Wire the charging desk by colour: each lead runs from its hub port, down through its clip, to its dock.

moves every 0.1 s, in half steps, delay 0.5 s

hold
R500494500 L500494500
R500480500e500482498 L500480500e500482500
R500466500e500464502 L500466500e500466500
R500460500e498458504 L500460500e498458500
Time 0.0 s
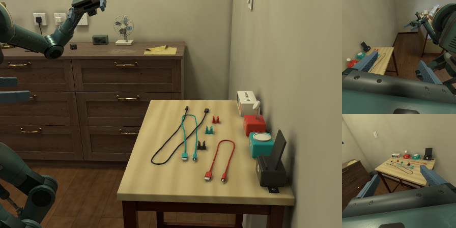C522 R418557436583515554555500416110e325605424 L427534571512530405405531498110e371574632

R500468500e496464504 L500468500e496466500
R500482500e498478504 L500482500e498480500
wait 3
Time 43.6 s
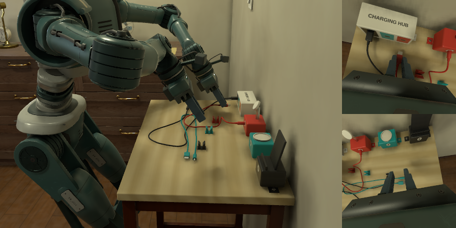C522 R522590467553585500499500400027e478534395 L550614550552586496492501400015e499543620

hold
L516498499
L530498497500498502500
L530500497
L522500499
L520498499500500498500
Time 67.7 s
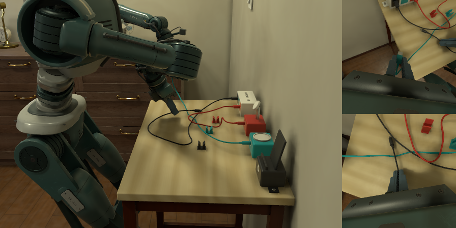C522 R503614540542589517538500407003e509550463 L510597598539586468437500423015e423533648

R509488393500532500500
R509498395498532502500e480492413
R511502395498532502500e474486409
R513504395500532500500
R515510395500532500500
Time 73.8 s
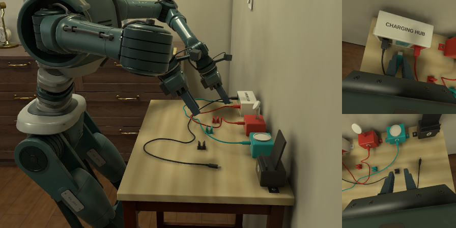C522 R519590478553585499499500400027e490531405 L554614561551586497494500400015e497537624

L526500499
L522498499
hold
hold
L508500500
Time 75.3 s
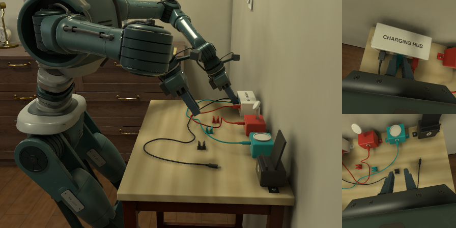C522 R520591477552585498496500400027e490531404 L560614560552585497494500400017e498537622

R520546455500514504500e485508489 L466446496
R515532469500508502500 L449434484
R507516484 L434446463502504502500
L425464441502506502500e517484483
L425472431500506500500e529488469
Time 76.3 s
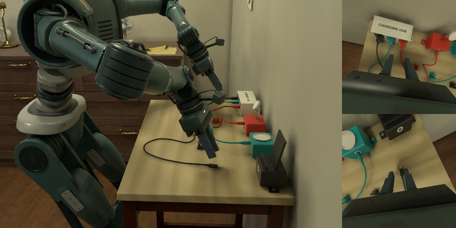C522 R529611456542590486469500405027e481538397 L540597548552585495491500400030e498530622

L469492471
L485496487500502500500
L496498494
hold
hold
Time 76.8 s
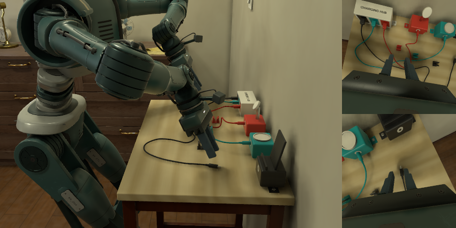C522 R529611456542590486469500405027e481538397 L522591532552585493486500401030e508529608

hold
R498522496500504500500
R496544490500506500500
R496546492
R498534498502502500500
R500518502
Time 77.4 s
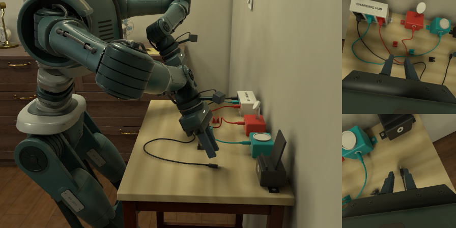C522 R529611456542590486469500405027e481538397 L520590530552585492485500401030e509529605

hold
R500506500
hold
R500506500500500502473
R500504500
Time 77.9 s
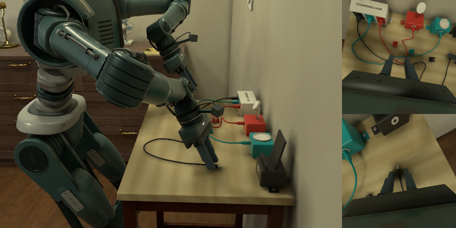C522 R528620454541590485466500406027e481543398 L520590530552585492485500401030e509529605

R500502500
R500500498 L500500500
hold
hold
hold
R506478494500496500500
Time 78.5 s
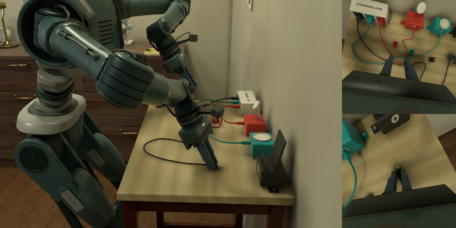C522 R529620455541590485466500406010e481543398 L520591530552585492485500401030e509529605

R515456487500492498500e487470485
R527454479500482498500e479464479
R537466470498472500500
R544486462500472500500
R548504458500474500500
R542514462500482500500
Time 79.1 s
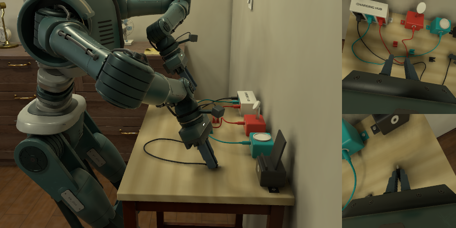C522 R529617453541590486468500405009e480539396 L520591530552585492485500401030e509529606

R531514475500492500500
R515510487
hold
hold
hold
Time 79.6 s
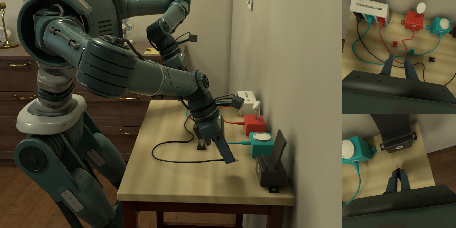C522 R541612444544590495490500400009e474535392 L520590530552585492485500401030e509529606

R514500497
R528502495
R530502497
R522500497500502500500
R520498497500502498500
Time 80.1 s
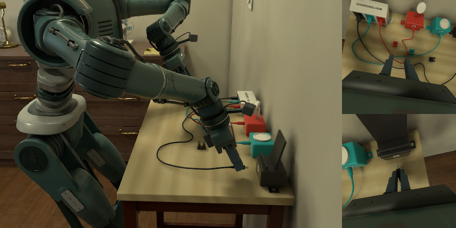C522 R544613442544590496492500400009e474535392 L520590530552585492485500401030e509529606

R520498497e512492507
R522498497500500496500e512492507
R528498497e510500508
R526498497
hold
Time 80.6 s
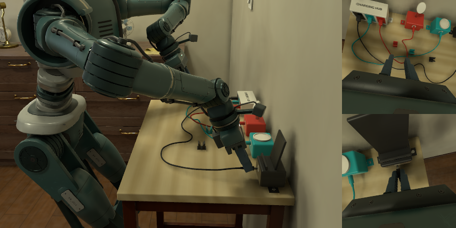C522 R550613441544590496491500400009e477536394 L520590530552585492485500401030e509529606

hold
hold
R506498500500500496500
R498500500500500498500
R496500500
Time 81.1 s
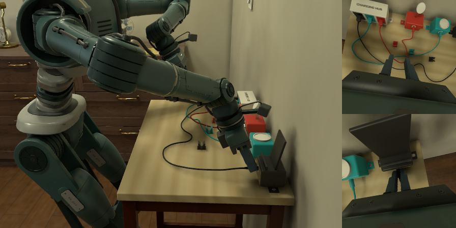C522 R552613441544590496491500400010e479535395 L519590530553585492485500401030e509529605

hold
hold
R496500500500500500517 L505520488500498504488
L513540473502496508500
L516550463503496512500
R500498500 L518554461501494512500e514528457
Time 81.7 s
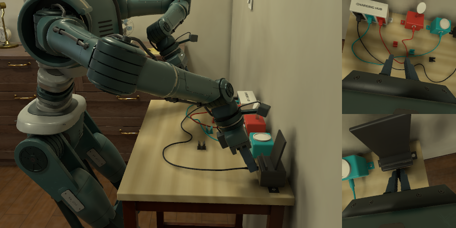C522 R552613441545589496491500400010e478535395 L520591530552585492485500401030e509529606

R496486500 L518554463501494512500e512526457
R488470501 L517548467500496510500e508526466
R476450499 L511534475500498506500e505520476
R462438496 L505518486500498504500e503510484
R443446482500498498500 L504506494
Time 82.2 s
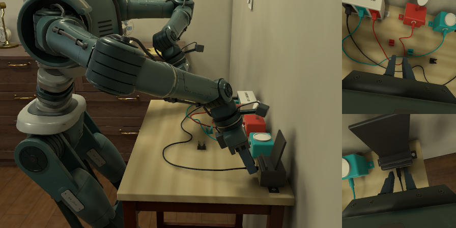C522 R551613440544589496491500400027e478535394 L523601523546589495489500401018e512535597

R429458469500496496500
R422466461500494494500 L500500500
R422472459500494494500
R422474459500494494500
R424476461500494494500
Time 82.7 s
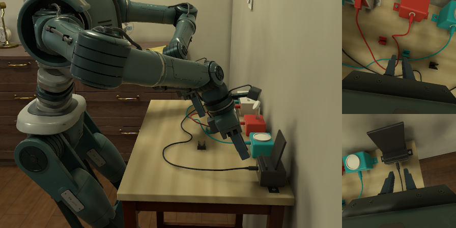C522 R542601439545589496492500400027e469531389 L526609517540591497492500400018e514539591

R434480467500496494500
R449482472502496496500
R467488483
R484496493
R496500496500500500500 L500500500
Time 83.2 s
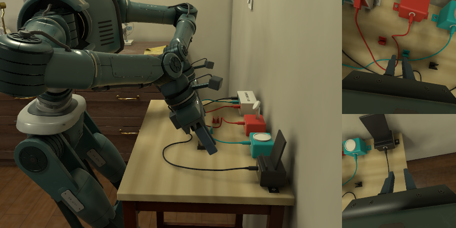C522 R521592428551586498498500400027e437531381 L526609517540591497492500400018e514539591

hold
hold
hold
L502522500500502500500
L502542498
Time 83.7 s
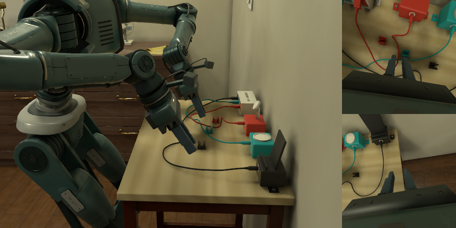C522 R512590424553585500500500400027e423532381 L526609517540591497492500400018e514539591

L502544498
L502532500
L500518500
hold
hold
L500500500500500500482
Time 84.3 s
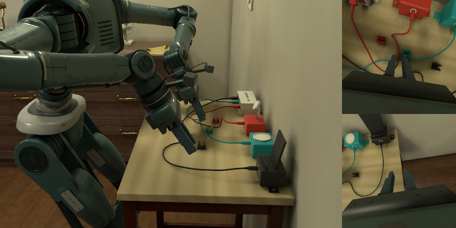C522 R512590424553585500499500400027e423532381 L526615517540591496491500400018e513544590

hold
hold
hold
hold
hold
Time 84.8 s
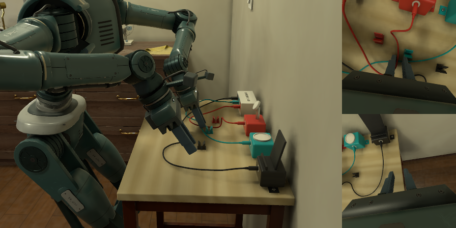C522 R512590424553585500499500400027e423532381 L526618517541591496491500400013e513545590

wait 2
L500496508504512498500
L503492516510526496500
L505490520512532493500
L505490520512532493500e501468516
L505490522514532493500
L505490520514534493500
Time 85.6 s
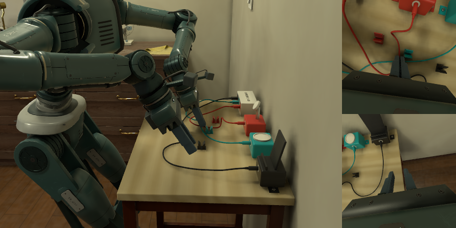C522 R513590424553585500499500400027e423532381 L526618517541591496490501401002e513544590

L505492520512534495500
L505492520512532495500
L505490520512534495500
L507490522510534496500
L509492520506534498500e489472531
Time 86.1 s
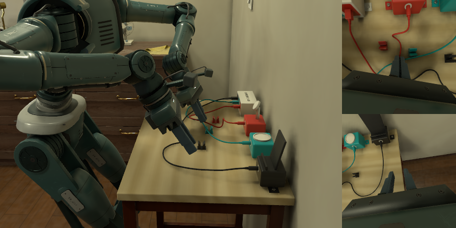C522 R513590424553585500499500400027e423531381 L528615523545589494461514409002e513537595

Re500506500 L511494520506534502500e489468532
L515496519502534506500e484470535
L515498517500536510500e482472535
L515498517498534510500e483470529
L517500517497534512500e481480533
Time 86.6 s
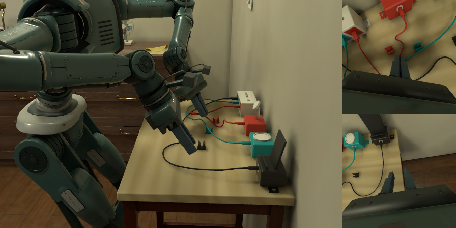C522 R512590424553585500499500400027e423531381 L529613528546588489437524426002e511532601

L519498517495534514500e481496531
L519500517497532514500e483506529
L519498517497532512500e487510521
L517498517495534512500
L517498517497532512500
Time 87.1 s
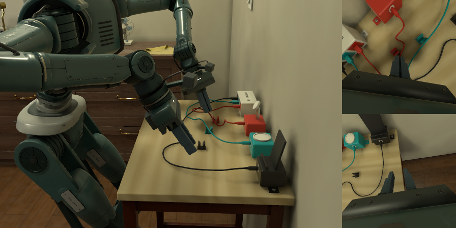C522 R513590424553585500499500400027e423532381 L533612533533591476413519454002e506523611

L515498515496530510500
L508500510496520508500
L504500506498512504500
hold
hold
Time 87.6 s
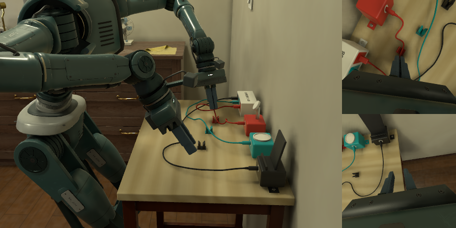C522 R512590424553585500500500400027e423532381 L538612538511593465402505482002e503525617

hold
hold
L496506494500504500500
L493514488500506500500
L496522492500504500500
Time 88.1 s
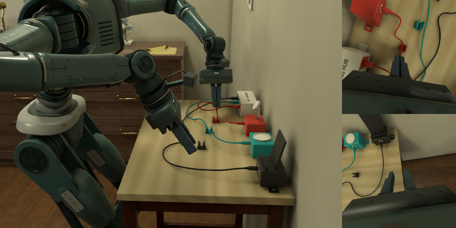C522 R512590424553585500499500400027e423532381 L540612540502593462400500496002e502527617

L498528498500502500500
L500530498500502500500
L502528496500504500500
L502522494500506500500
L502514490500506500500
L500508492500504500500
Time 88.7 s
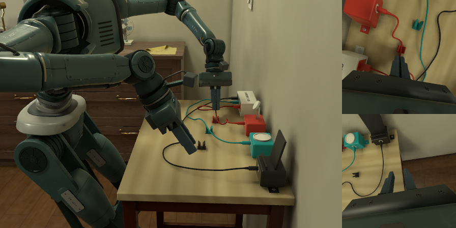C522 R512590424553585500499500400027e423532381 L539615539501593462400500499002e503530616

hold
hold
L498504500500500500536
hold
hold
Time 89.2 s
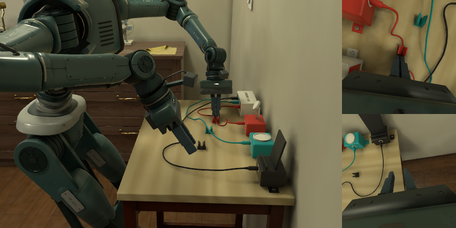C522 R512590424553585500499500400027e423532381 L539621537499593462400500503002e505533613

hold
hold
hold
hold
hold
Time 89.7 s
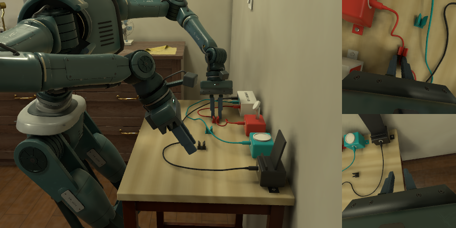C522 R513590424553585500499500400027e423532381 L540621537499593462400501503022e505533613

L496492500
L496472500
L498450510498500500500e489472521
L493440528494500500500e474468537
L492444534492500500500
